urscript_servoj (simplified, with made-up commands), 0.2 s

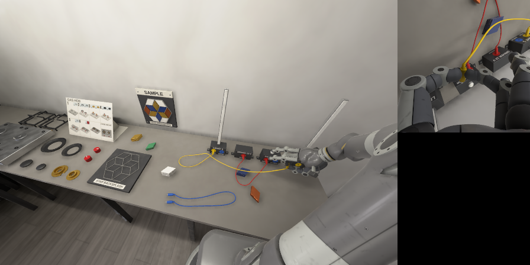R joints 47 22 9 107 9 70 -141, 517 -211 146, 23 41 -88, 33 82 47, 3, tips 0 -16 156, 30 95 177, 0 11 159, -30 95 176. Torso joints 756. Base. Camera 22 172 752, 73 14 -66, 19 -98 0
servoj([0.8222, 0.3783, 0.1596, 1.8762, 0.1645, 1.2135, -2.4691])
rq_move(249)
set_thumb([0.000, -0.016, 0.156])
set_index([0.030, 0.095, 0.177])
set_middle([0.000, 0.011, 0.159])
set_ring([-0.030, 0.095, 0.176])
set_torso([0.756])
set_base([0.000, 0.000, 0.0000])

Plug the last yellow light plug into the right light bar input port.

servoj([0.8876, 0.5550, 0.1697, 1.6425, 0.0440, 1.4006, -2.6550])
rq_move(255)
set_thumb([0.000, 0.005, 0.143])
set_middle([0.000, -0.021, 0.133])
set_ring([-0.030, 0.094, 0.176])
set_base([0.000, 0.000, -0.0004])
